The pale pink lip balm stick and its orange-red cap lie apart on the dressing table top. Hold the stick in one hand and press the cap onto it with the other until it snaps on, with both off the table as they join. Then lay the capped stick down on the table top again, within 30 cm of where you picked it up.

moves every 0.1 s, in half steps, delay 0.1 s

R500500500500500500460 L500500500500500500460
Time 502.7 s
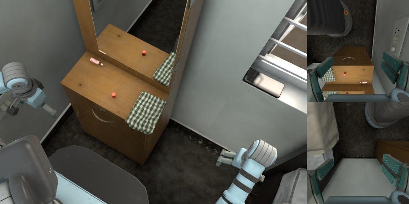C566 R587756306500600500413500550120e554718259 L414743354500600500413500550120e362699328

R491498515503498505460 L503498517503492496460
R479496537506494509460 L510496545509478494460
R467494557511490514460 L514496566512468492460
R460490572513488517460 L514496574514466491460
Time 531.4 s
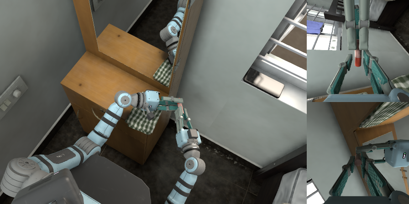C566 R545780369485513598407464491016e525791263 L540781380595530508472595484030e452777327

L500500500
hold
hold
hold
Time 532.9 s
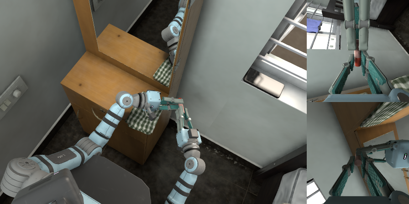C566 R545780369486514598407464492020e525791263 L541781380595530510471594484017e453777326

R500500500 L498500500
R501500496 L497500504
R506498479 L491498517501502504500
R512496461 L477492526502506509500
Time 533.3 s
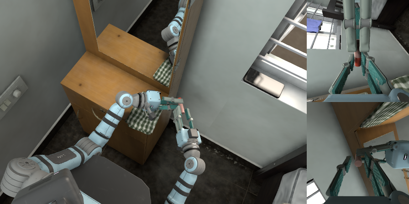C566 R545780369486514598407464492037e525792262 L540781381595531510471594483017e452777328

R512494451 L450480515502508521500
R507492453 L431476501502506531500
R502492458 L422484501503502537500
R498494467 L426500516501498539500
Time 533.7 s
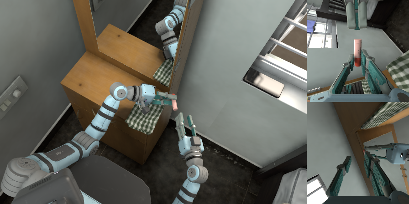C566 R547780360486514598407464492037e528793254 L531778383590543507459590486017e449775332

R499498484 L428516533498494540500
R501498496 L432524546499490538500
L430528556499488538500
L427526559497486538500
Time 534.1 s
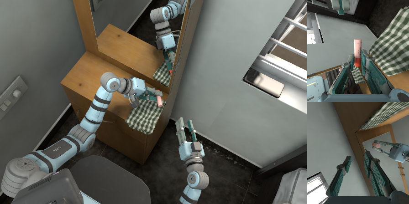C566 R547779356486514598407464492037e529793250 L516780389576565510437576485017e446772338

L423524560494484540500
L417524561494484540500
L413520559495484538500
L408516555493484537500
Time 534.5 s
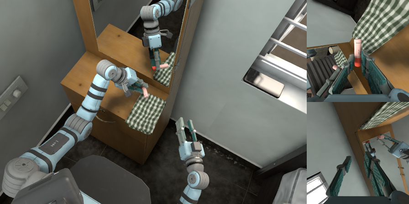C566 R547779356486514598407464492037e529793250 L501785402555583513421556476017e444764347

L401510550491482537500
L396508545489482537500
L393506538489482537500
L394508530487482534500
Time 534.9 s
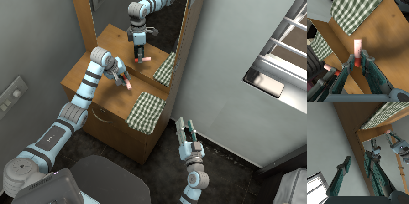C566 R547779356486514598407464492037e529793250 L479788413529595512413531462017e439752356

L402516522486484530500
L420526515487486526500
L453542509493492517500
L485552505
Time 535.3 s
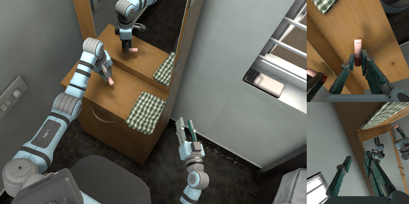C566 R547779356486514598407464492037e529793250 L462791417511599505413512451017e436745359

L500550502
L502538500
L502522500
hold
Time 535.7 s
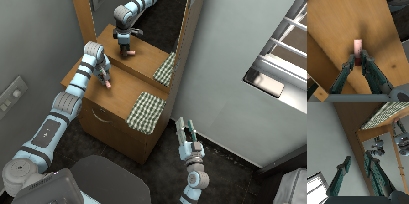C566 R547779356486514598407464492037e529793250 L460800418507600504414508450017e436746359

hold
hold
L500500500500500500518
hold
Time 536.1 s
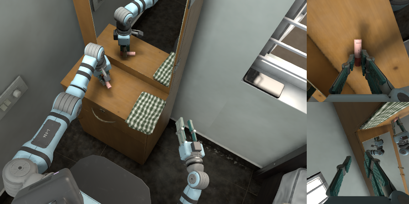C566 R547779356486514598407464492037e529793250 L460801418507600504414509450018e436746359

hold
hold
L500496498
L498484498
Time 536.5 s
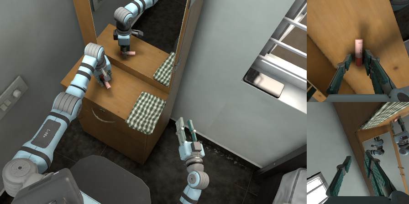C566 R547779356486514598407464492037e529793250 L460801418507600504414509450036e436746359

L496468497
L496450499
L496440497
L495430495
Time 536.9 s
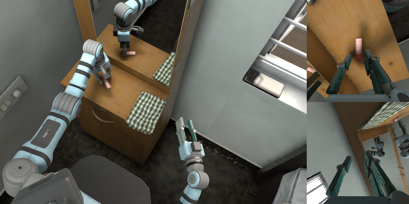C566 R547779356486514598407464492037e529793250 L459794418508600505414509450036e436746359

L495426495
L495430495
L494440497
L496464497
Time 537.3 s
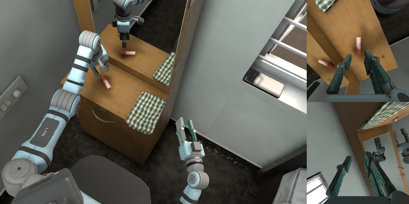C566 R547779356486514598407464492037e529793250 L458779417508600505414509450036e436742360

hold
L500498500
hold
hold
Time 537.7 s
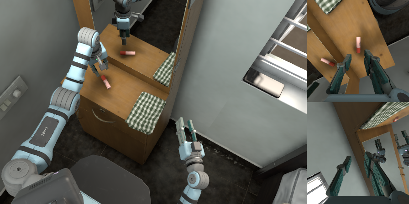C566 R547779356486514598407464492037e529793250 L458777417508600504414509450036e436739361

hold
hold
hold
hold
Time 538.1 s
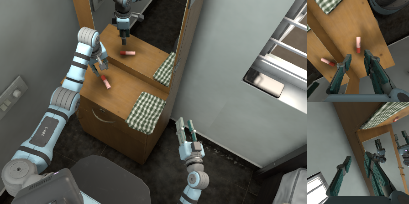C566 R547779356486514598407464492037e529793250 L458776417508600504414509450036e436739361

hold
hold
hold
hold
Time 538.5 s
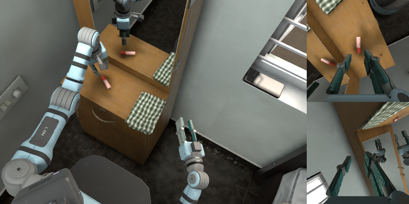C566 R547779356486514598407464492037e529793250 L458777417508600504414509450036e436739361

done
